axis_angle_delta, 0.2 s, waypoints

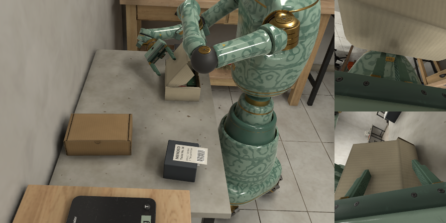R 465 -7 104, -43 87 -26, 64 9 -77, 93. L 300 35 208, -44 -13 -89, 4 -99 12, 20. Base. Camera 555 1323 911, -6 -78 -63, -100 5 5

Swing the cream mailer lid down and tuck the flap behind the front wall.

right position: 0.0 0.0 -0.1; rotation: -0.66 -0.73 0.16 0.1
left position: -0.9 -1.2 -1.7; rotation: -0.85 0.40 0.35 0.4
base: 0.0 0.0 0.0
